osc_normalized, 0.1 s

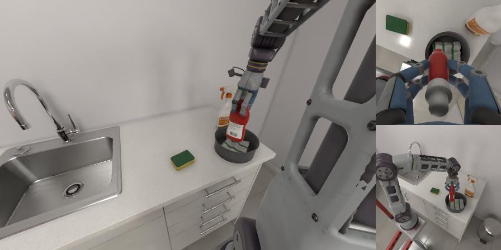R 649 -239 248, 9 4 -99, 45 -89 1, 32, tips 19 -23 146, 18 24 146, -18 25 146, -18 -24 145. Camera 294 154 488, 76 -34 -55, -41 -91 0

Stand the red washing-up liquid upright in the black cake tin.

[0.003, 0.000, -0.033, 0.000, 0.000, 0.000, 0.74, 0.000, 0.000, 0.000, 0.000, 0.000, 0.000, 0.000, 0.000, 0.000, 0.000, 0.000, 0.000]
